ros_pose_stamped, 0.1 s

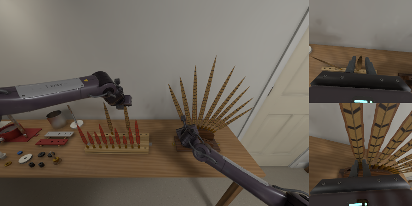R 688 -201 137, 86 -21 -46, 0 -92 40, 11. L 722 175 285, 71 0 -71, 0 -100 0, 28. Base. Head 0 31. Camera 147 0 651, 85 0 -53, 0 -100 0
right_pose: {position: {x: 0.6876, y: -0.2014, z: 0.1371}, orientation: {x: 0.849, y: 0.102, z: 0.487, w: 0.179}}
right_gripper: {position: 0.0111}
left_pose: {position: {x: 0.7217, y: 0.1751, z: 0.2846}, orientation: {x: 0.924, y: 0.000, z: 0.383, w: 0.000}}
left_gripper: {position: 0.0280}
base: {forward: 0.0000, left: 0.0000, turn_left: 0.000}
head: {pan: -0.001, tilt: 0.549}

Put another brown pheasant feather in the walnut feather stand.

right_pose: {position: {x: 0.6859, y: -0.2056, z: 0.1271}, orientation: {x: 0.850, y: 0.102, z: 0.485, w: 0.180}}
right_gripper: {position: 0.0071}
left_pose: {position: {x: 0.7217, y: 0.1751, z: 0.2846}, orientation: {x: 0.923, y: 0.000, z: 0.384, w: 0.000}}
left_gripper: {position: 0.0130}
base: {forward: 0.0000, left: -0.0001, turn_left: -0.001}
